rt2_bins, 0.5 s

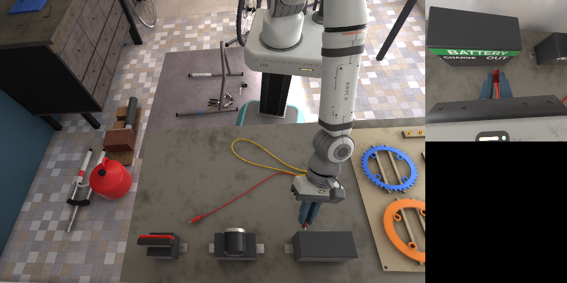R 724 169 932, 61 -7 -79, 24 -94 26, 12. Camera 924 51 1635, -47 -24 -85, -27 96 -12

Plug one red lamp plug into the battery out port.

0 135 130 128 128 128 126 254
